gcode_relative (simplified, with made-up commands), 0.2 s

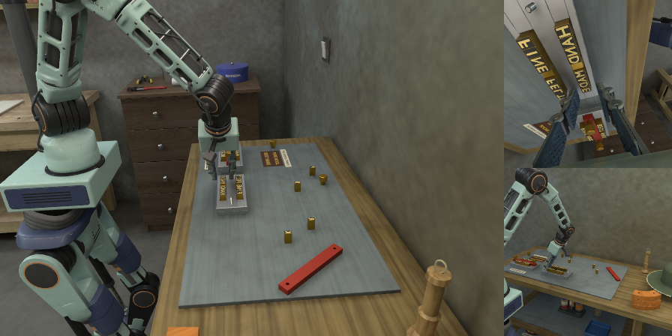R 424 -15 63, -1 45 -89, -100 0 0, 34. Base. Camera 460 -929 517, 5 90 -44, 100 -7 -3

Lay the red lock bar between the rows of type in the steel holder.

G91 G1 X0.2 Y-0.5 Z12.4
